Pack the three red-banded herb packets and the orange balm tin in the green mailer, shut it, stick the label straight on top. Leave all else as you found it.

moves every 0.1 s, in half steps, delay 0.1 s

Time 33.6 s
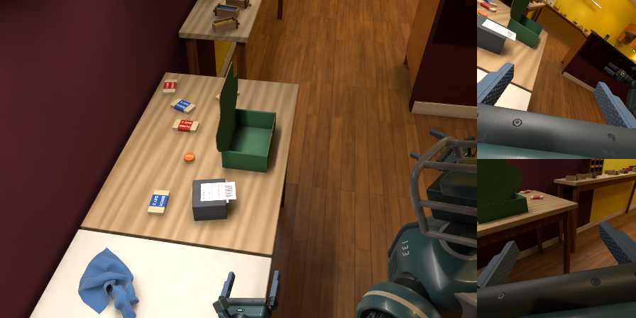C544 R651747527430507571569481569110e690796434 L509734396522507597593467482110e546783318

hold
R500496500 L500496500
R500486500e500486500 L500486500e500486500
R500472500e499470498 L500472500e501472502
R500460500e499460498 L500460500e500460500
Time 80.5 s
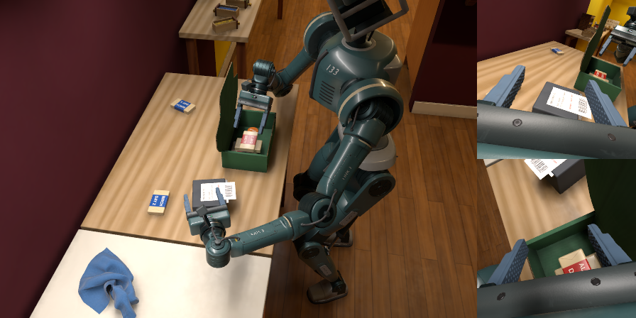C544 R508745545473574439408500540082e539755627 L471734466475507597597500525082e553732443

B453477433
B455478435
B460481442
B468485454
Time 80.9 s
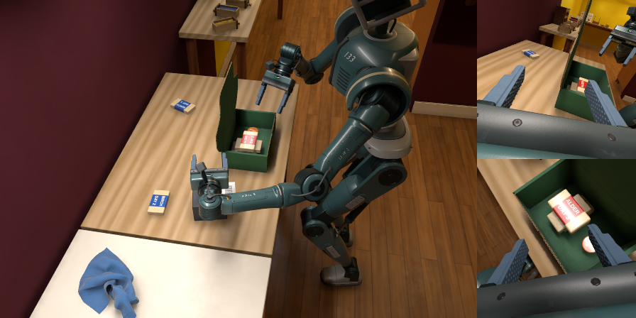C544 R527744575462574445418500557082e574755649 L475733505495507600600500505082e551732466

B479489469
B490495485
hold
hold
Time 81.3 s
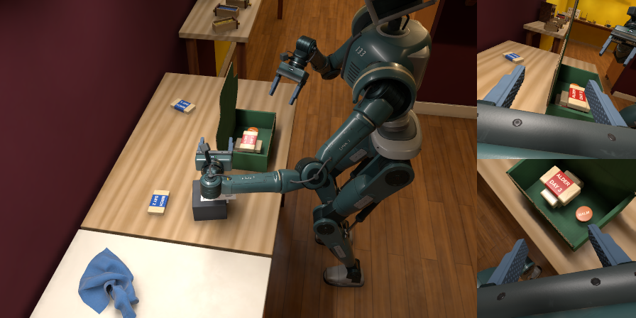C544 R537744586457574448423500564082e593755657 L479733520503507600600500497082e552732478

hold
hold
hold
hold
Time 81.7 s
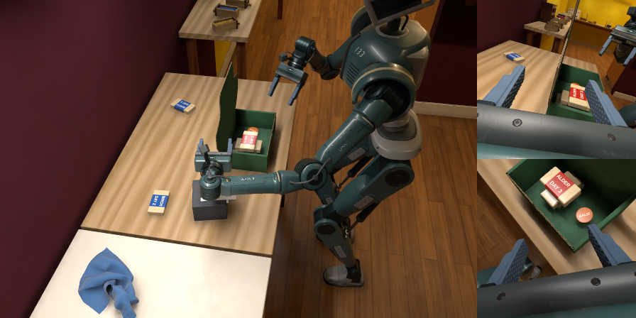C544 R536744585457574448423500564082e593755656 L479734519503507600600500497082e552732477

R484490513500498500488
R469478528502494499500
R454464545503488497500
R444452558505482496500
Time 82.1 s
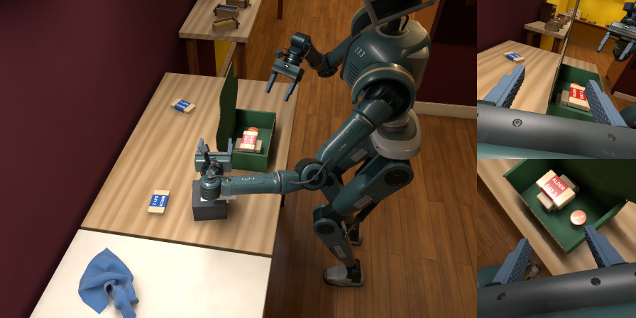C544 R532741589460575448421500561070e590753658 L479734519503507600600500497082e552732477

R439444565505478496500
R437440566505476496500e444426542
R435444566506476498500e448412550
R428450563506476498500e452414539
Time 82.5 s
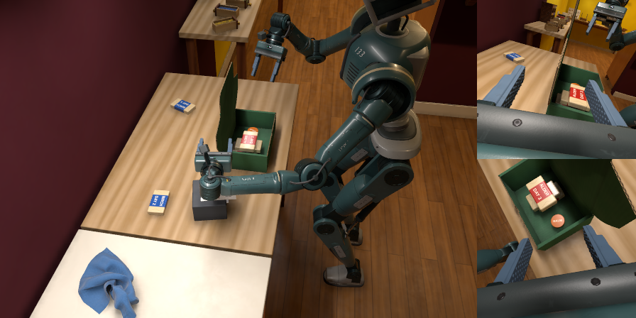C544 R518729603471578445412500547070e579741665 L479734519503507600600500497082e552732477

R421470551506478498500
R418488538506480498500
R431506520504486499500
R449516507503494500500
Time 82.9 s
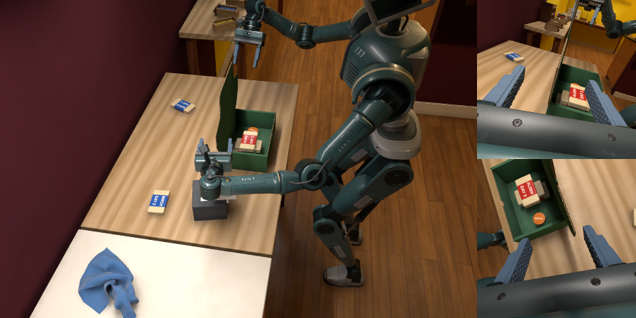C544 R501723613482581444405500532070e568725669 L479734519503507600600500497082e552732477

R474516500
R492506499
hold
R502502499500500500500
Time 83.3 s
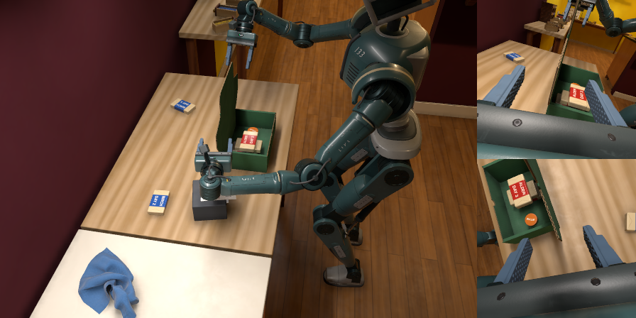C544 R497726613482581444405500531070e565722666 L479734519503507600600500497082e552732477

hold
R500500500 Le502492490
Le502484480
Le502480478
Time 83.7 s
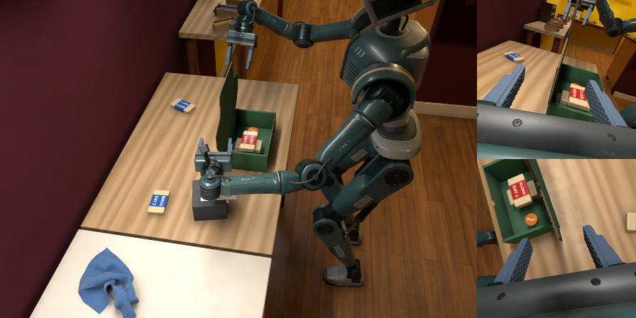C544 R497726613482581444405500531070e565722666 L479734519503507600600500497082e552732476

Le502480478
Le502480480
Le501480482
hold
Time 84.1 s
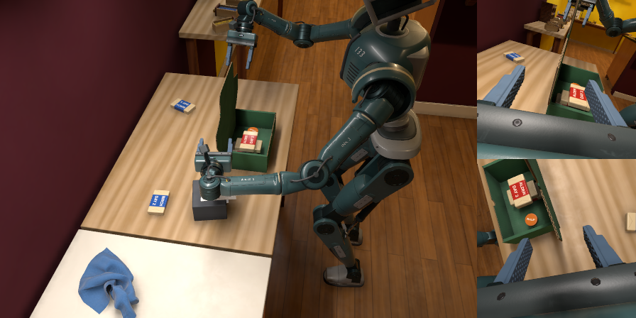C544 R497726613482581444405500531070e565722666 L479734519503507600600500497082e552728472

hold
R497510490500500500460 L502504512500498500460
R495522481500502500460 L504508525499496498460
R493534475500502500460 L503508536499496498460
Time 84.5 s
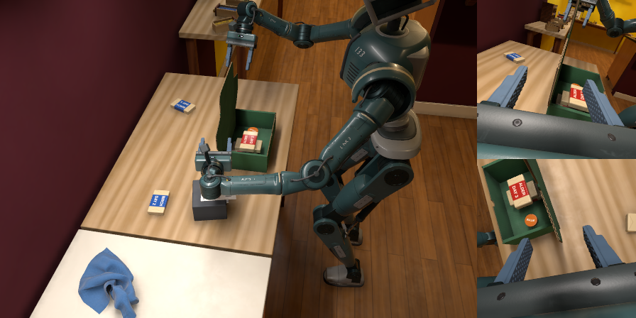C544 R496727611482581444405500531065e565723666 L479734521502507600600500498072e553727470

R491538473500500500467 L500504541500498500461
R492534478500500500500 L500504541
R495526484 L499502531
R497514490 L501502517
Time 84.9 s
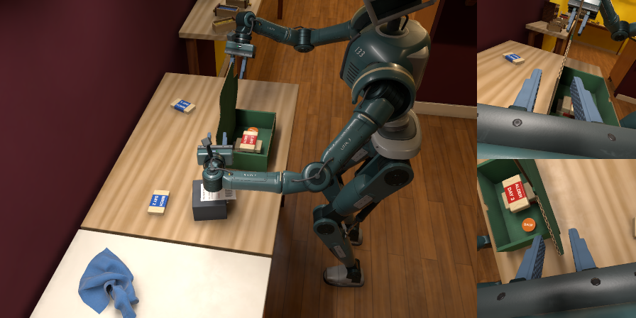C544 R495734607482581444405500531029e565726663 L479735529501507600600500499036e554729471

hold
hold
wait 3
L499500498
hold
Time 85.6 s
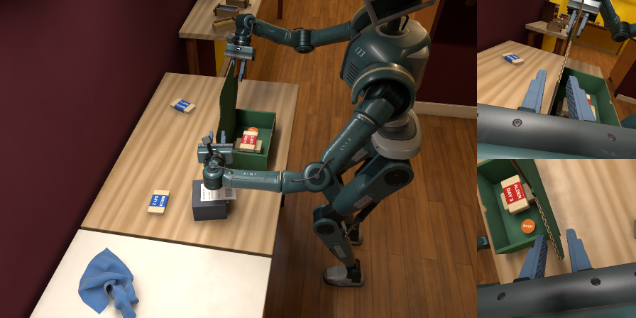C544 R494736606482581444405500531028e565727663 L479735530501507600600500499028e554730471

hold
hold
R500500500500500500472 L500498500500500500472
R500498500
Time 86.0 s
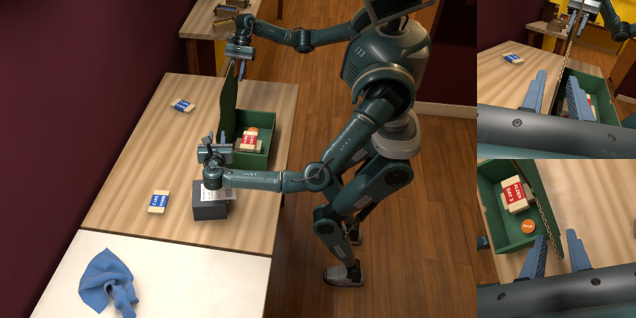C544 R494736606482581444405500531026e565727663 L479735530501507600600500499028e554730471

hold
R502500499500502500500 L502500499500498500500
R509502498500508500500 L509500498500492500500
R517502496500518500500 L514502499500482500500
